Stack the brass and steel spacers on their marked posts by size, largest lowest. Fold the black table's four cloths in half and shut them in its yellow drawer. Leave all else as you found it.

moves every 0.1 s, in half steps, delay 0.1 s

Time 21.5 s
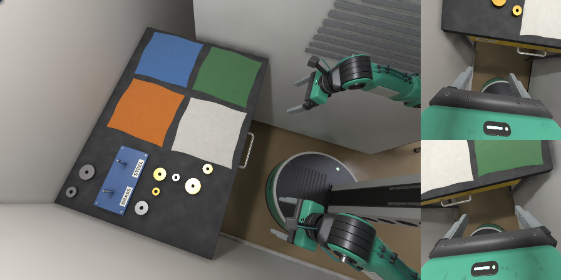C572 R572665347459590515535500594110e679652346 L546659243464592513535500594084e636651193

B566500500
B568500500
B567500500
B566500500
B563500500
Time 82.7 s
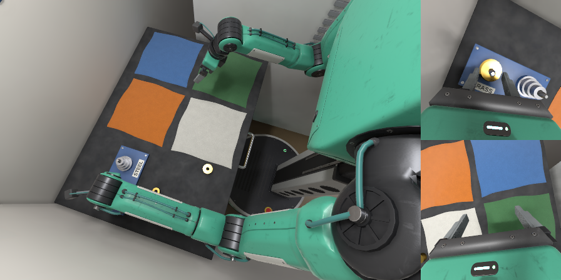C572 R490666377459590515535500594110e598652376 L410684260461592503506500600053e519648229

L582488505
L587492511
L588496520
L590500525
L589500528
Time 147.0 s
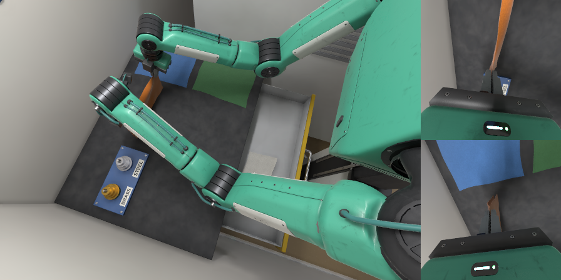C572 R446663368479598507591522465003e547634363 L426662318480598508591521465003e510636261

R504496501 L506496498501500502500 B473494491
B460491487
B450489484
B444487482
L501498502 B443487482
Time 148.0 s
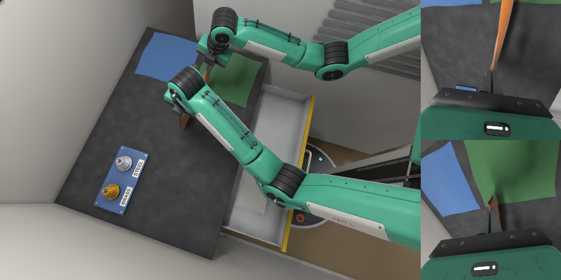C572 R499662375480597509587522456003e599634360 L475662327480597510587522456003e551637262

hold
hold
hold
hold
hold
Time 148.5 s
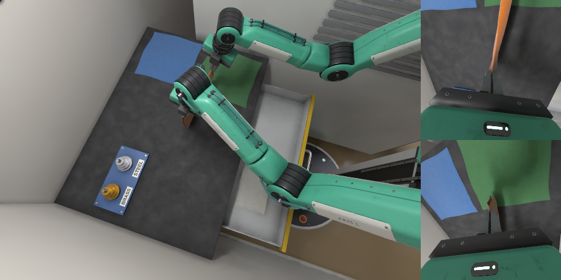C572 R501663376481598510587522456003e602634359 L477663328481598510587522456003e554636262

hold
hold
hold
hold
hold
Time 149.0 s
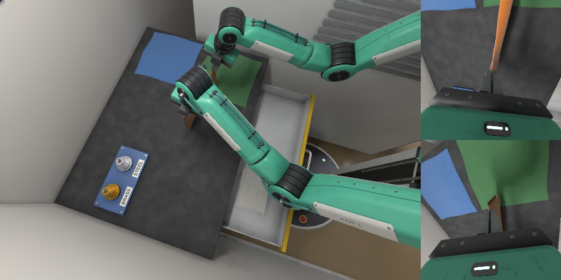C572 R502663376480598510587522456003e603634359 L477663328481598510587522456003e555637262

hold
hold
hold
hold
hold
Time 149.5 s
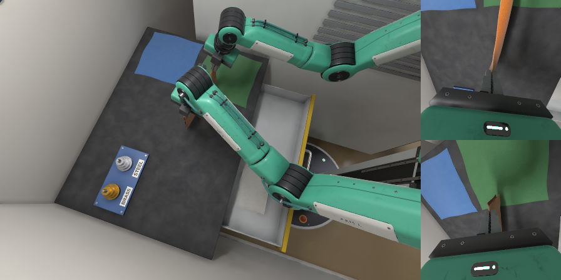C572 R502663376480598510587522456003e603634359 L478662328481598510587522456003e555637262

hold
hold
hold
hold
hold
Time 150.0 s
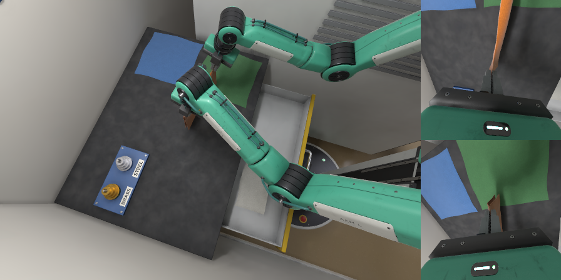C572 R502663376480598510587522456003e603634359 L478662328481598510587522456003e555637262

hold
hold
hold
hold
hold
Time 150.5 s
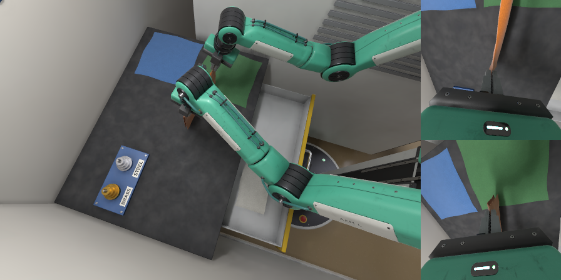C572 R502663376480598510587522456003e603634359 L478662328481598510587522456003e555637262

hold
hold
hold
hold
hold
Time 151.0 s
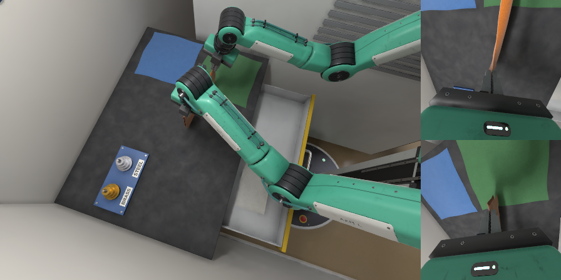C572 R502663376480598510587522456003e603634359 L478662328481598510587522456003e555637262

hold
hold
hold
hold
hold
R508498489 L510498488
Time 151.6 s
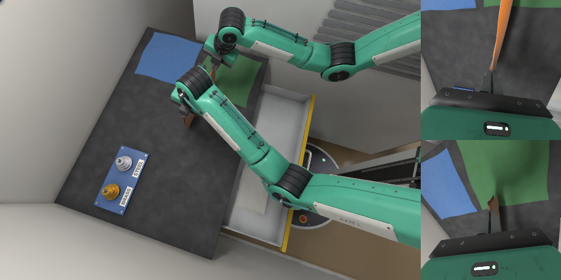C572 R502663376480598510587522456003e603634359 L478662328481598510587522456003e555637262

R517498476501498502500 L519498475501498502500
R524498462502498504500 L526498463502498504500
R527496451503496505500 L532496451503498505500
R533496444503496505500 L537496444503496505500
R534498443503496505500 L541498442500496504500
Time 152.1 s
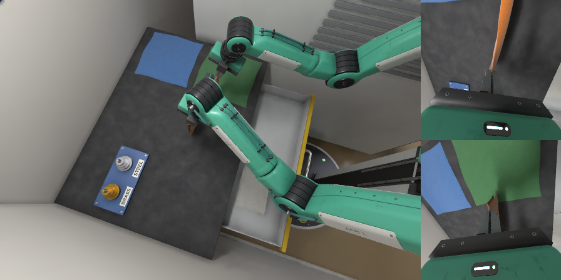C572 R507662367477597511587525458003e607638355 L483662318477597512587525457003e560641255

R534500443501496506500e533520486 L541500442500496504500
R536500442500496504500e532516506 L541500442503496505500
R536500442502496504500e530516503 L541498442503496505500
R536498442503496505500e531514485 L541498442502496504500
R535498440501496506500e532514475 L540498440500496504500
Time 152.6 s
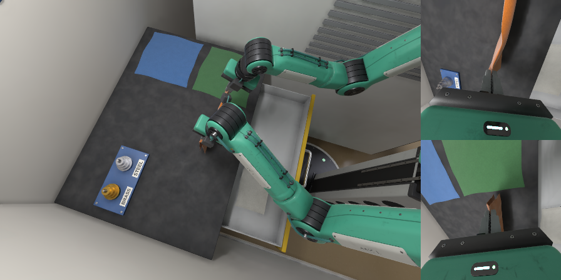C572 R516663351472595512587530462003e617644352 L494662302472595512587530461003e572648240

R534496441501496506500e530512474 L540498440501496506500
R534498443502496504500e528512475 L540500440503496505500e549512454
R534498443503496505500e529512477 L541498442502496504500e551508455
R536500442503496505500e531510478 L541498442500496504500e550504453
R536498442503496505500e527508491 L541498442501496506500
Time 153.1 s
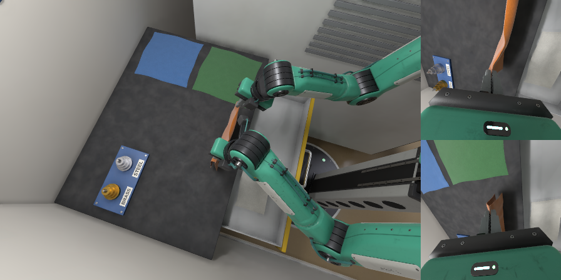C572 R525662334467593513587536466003e627648345 L505662286468594513587535465003e586651226

R536498442501496506500e524508495 L541498442503496505500
R536498442500496504500e527508487 L541498442503496505500
R534498443502496504500 L541498442500496504500
R535502445503496505500 L541500442500496504500
R532508451501496506500 L537502444503496505500
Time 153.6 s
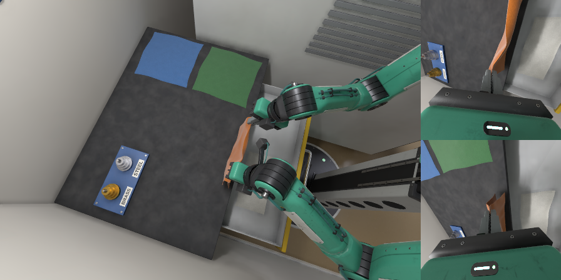C572 R534662318462592513586540470003e634650340 L515662270463592513586540469003e601650212

R528516457501496506500 L535508449503496505500
R522530467 L532520460
R517542476500498500500e517504498 L526532467499498503500e554484474
R513554485498500496500e515504504 L518546478e547488486
R508562494e515502504 L514558487500498500500e533490490
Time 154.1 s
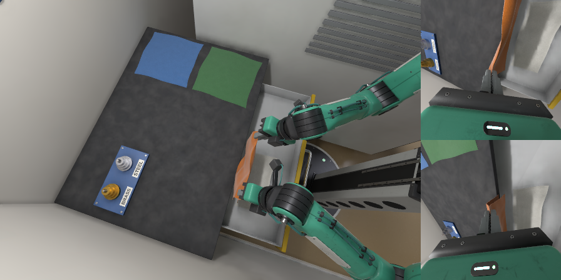C572 R540670308459590513586543472003e642651337 L523668258459590513586543472003e617646200

R507566496499500498500e518502505 L509566491499500498500e524492495
R508564494e515502504 L508566494499500498500
R514562493499500498500e517502503 L513566494499500498500
R522560491498500496500e521504501 L519564493498500496500
R534556488497498495500e526504498 L530560489499500494500
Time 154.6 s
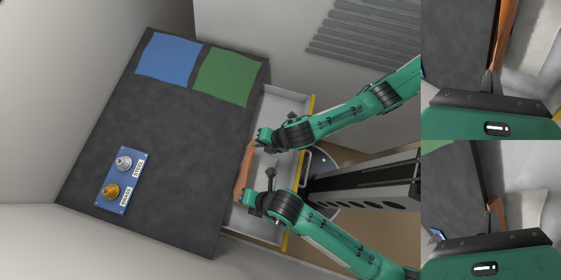C572 R542689307462592513587540472003e646652338 L526686255461591512587541471003e624644198

R544550485496500493500e530504497 L542556486499500494500
R549548482496500493500 L548552483496500493500
R549546482496500491500 L551550482496500491500
R550546484497500490500 L554548483497500490500
R550546484497500490500 L554548483497500490500
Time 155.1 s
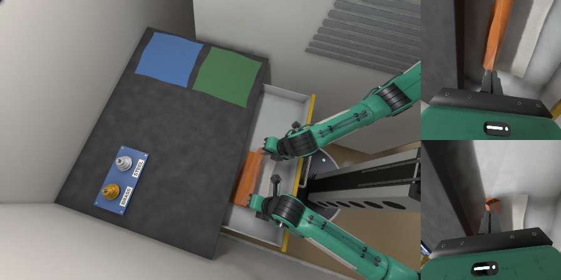C572 R554703302469594510590533471003e654653337 L537702251468594510590533470003e632641196

R551546482497500490500e523500497 L553548481497500488500
R549546482497500488500 L553548481497500488500
R545542487497500488500 L548542483497500488500e521492503
R540536487496500491500 L542536486496500491500e518494505
R530526489496500493500 L533528490496498493500
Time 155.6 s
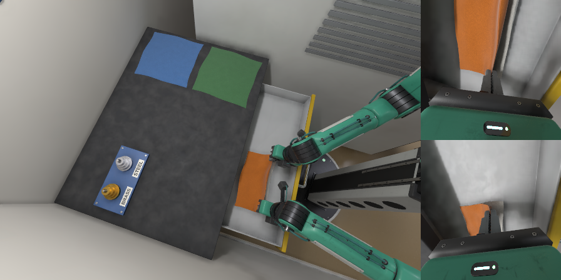C572 R566715298478597507593523470003e661653335 L550715246478597507592523470003e638638194

R522518494497500495500 L523518493497500495500
R512508497 L512508497
hold
R501498502
hold
hold
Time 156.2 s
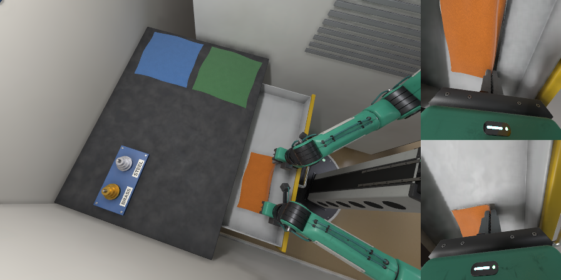C572 R570719296481598506593520469003e663653334 L554719245481598506593520469003e640637194

hold
L501498502
R501500502
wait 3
R501498502500500500523 L501500502500500500523
hold
hold
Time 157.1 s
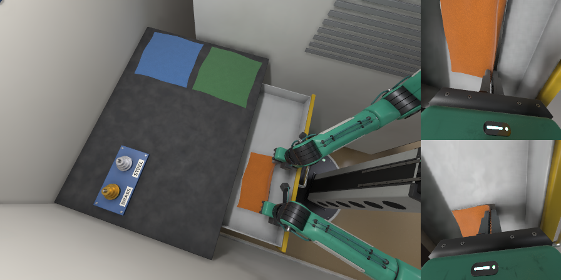C572 R570719296481598506593520469013e663653334 L554719245481598506593520469015e640637194

hold
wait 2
R508482498 L508480498
R513462498 L512462497
R506440499502500504500e513500505 L506442499502500504500
R499426503502500508500 L497428504504500507500
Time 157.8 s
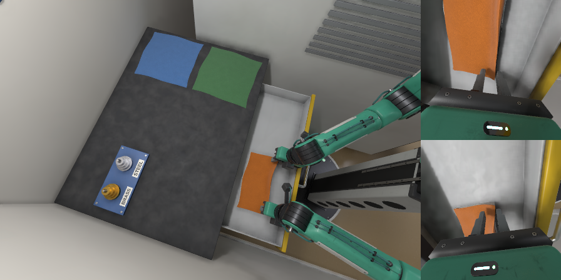C572 R571715296481598506593520469026e664652334 L555715244481598506593520469026e641636193

R487420511503500510500 L487420511503500510500e515490495
R481418520504500509500 L480418519503500510500e507500505
R472424538504500507500 L475424535501500506500
R467434552 L467434550
R463442561e466502526 L462440559
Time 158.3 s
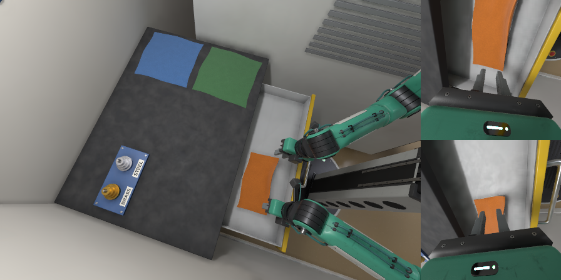C572 R567694301474596508591528470026e664653336 L551694248474596508591527470026e642635192

R460444564e460502528 L460444560
R466450559e462502523 L463448556
R473456549e467500519 L470456548
R479466539 L478466537
R486476527 L486476525
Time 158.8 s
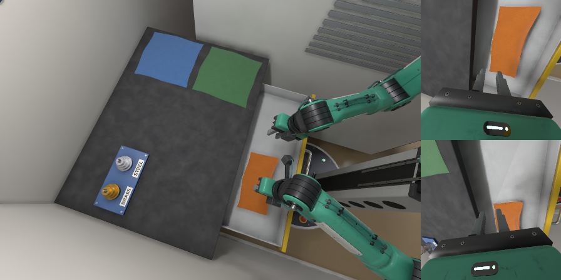C572 R557680316474596508591528470026e655653342 L541680263474596508591527470026e628645204

R495488512 L495486513
R499494503
hold
hold
hold
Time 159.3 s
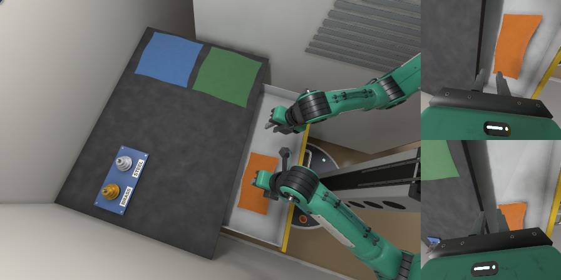C572 R555676320474596508591528470026e653653344 L539677267474596508591527470026e625647208

hold
R500500504
R490506525504500498500
R470514561508502494500
R448522603513502489500e453496523
R435526641514504487500e441492529
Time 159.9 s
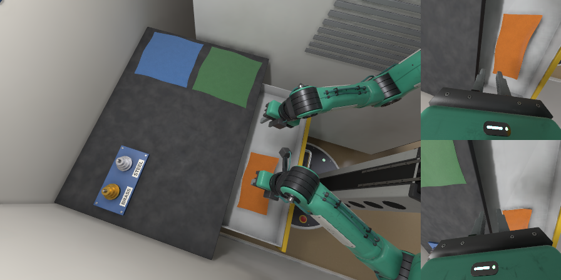C572 R550679329477596513592526471026e650653346 L539677267474596508591527470026e625647208

R430524670513506485500e428486540
R431516690509506482500e416478548
R439506697505506482500e412472552
R452498688498506483500e414466551
R464492671491504487500e419462549 L502498499
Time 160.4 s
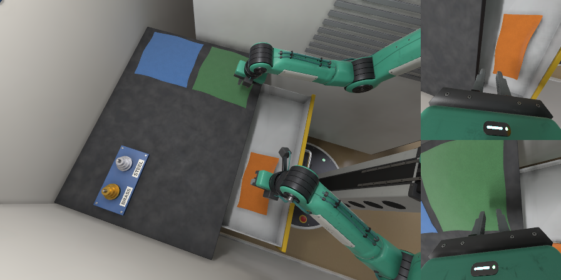C572 R532684377494598520594513467026e629648357 L539677267474596508591527470026e625647207

R472488643486504489500e425460543
R481486612486502494500e435462536
R486486580486500498500e450466529
R492490551488500499500e466474521
R497494526e479484512
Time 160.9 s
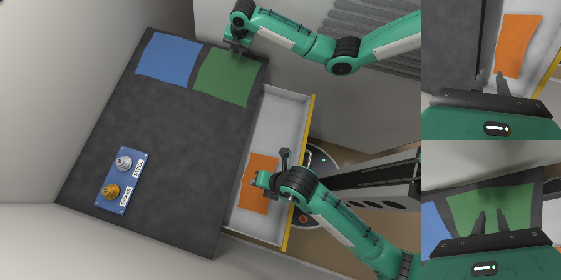C572 R526681409502600506593501465026e611638368 L539677267474596508591527470026e625647207

R500496509e491494504
hold
R502498499500500500500
R502498499
L500498504
L495500518
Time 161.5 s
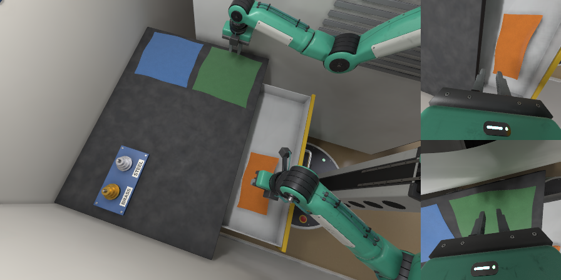C572 R525681411502600505594500465026e609636369 L539677267474596508591527470026e625647207

L491500536501500497500
L486502554500500496500
L481502570499502494500e455522567
L479502579499502494500e449522578
L477502585499502494500e446518580
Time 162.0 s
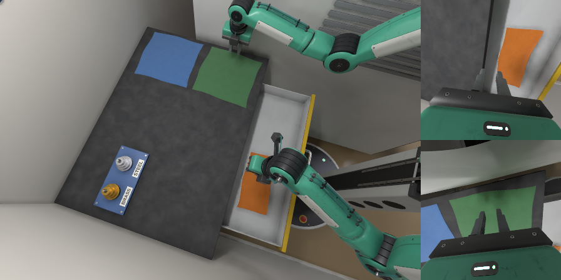C572 R525681411502600505594500465026e609636369 L534677280478597508592524469026e617651218

L475502586499502494500e443512579
L474500584499500494500e446506580
L477500585499500494500e448500579
L477502585499502494500e450496576
L477502585499502494500
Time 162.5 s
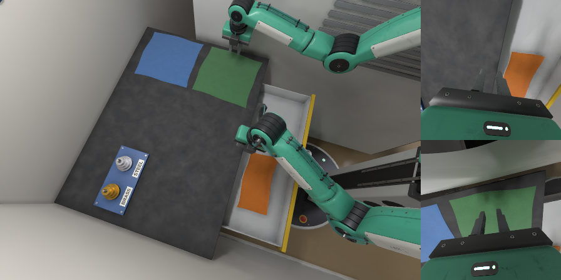C572 R525681411502600505594500465026e609636369 L527678304484599507593517468026e604654239

L475500586499502494500
L474500584499502494500
L476502583501500493500
L477502585501500493500
L476500587499502494500e430472552
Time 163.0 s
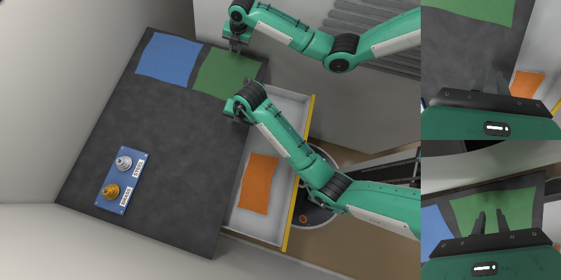C572 R525681411502600505594500465026e609636369 L520680328491599506594510467026e591650259

L477500585499502494500e411468537
L474502579501502493500e425462546
L473502582501502493500e432456556
L476500583501500493500e435450559
L480500572500500496500
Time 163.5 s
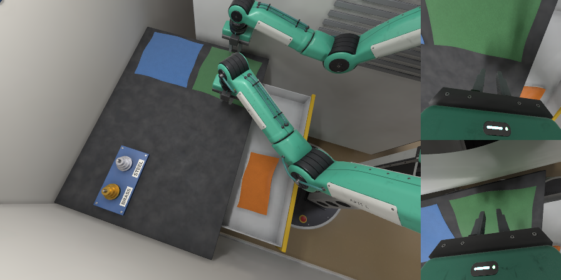C572 R525681411502600505594500465026e609636369 L513680352498600505594503465026e572640273

L483498560500500496500
L487498546
L491498531501502497500
L495498513
hold
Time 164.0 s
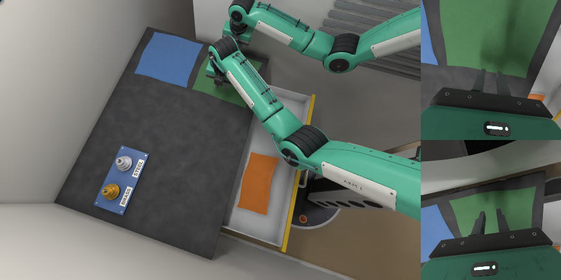C572 R526681411502600505594500465026e609637369 L509681365502600504593499464026e563629286

hold
hold
hold
L502500495
hold
hold
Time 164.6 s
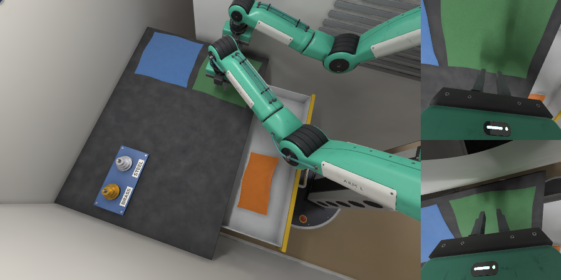C572 R526681411502600505593500465026e609637369 L509681365502600504593499464026e562629287

R501500497500500500524 L501498497500500500525
R504510498498500501500 L499508498
R504520500 L498520496498500501500
R505530502496502502500 L498528496496502502500
R506534499495502503500 L499532498496502502500
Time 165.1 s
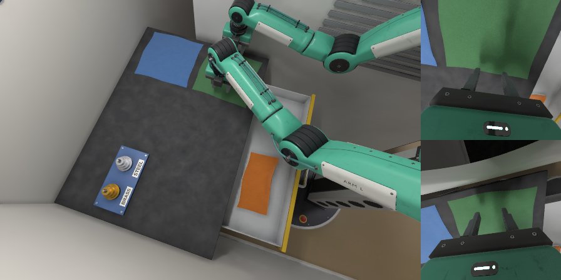C572 R526683411502600504594500465050e609637369 L509683365502600503593499464051e562629287

R506532499 L499530498496502502500e485488505
R504528500498502501500 L499528498496502502500e478486500
R503524501498502501500 L498524496e483488502
R502518499 L498518496
R504512498 L502512495
